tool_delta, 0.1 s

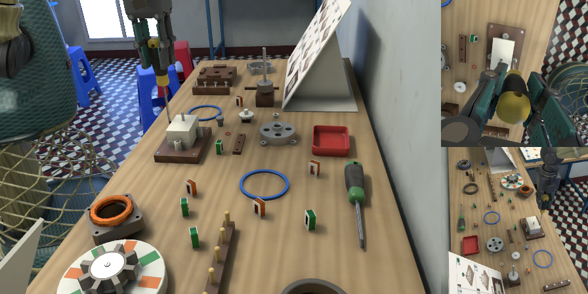R -148 214 747, 1 100 1, -95 1 31, 31. Camera 423, -4 51 86, 100 8 0

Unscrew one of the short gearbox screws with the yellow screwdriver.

R500499496499499465491
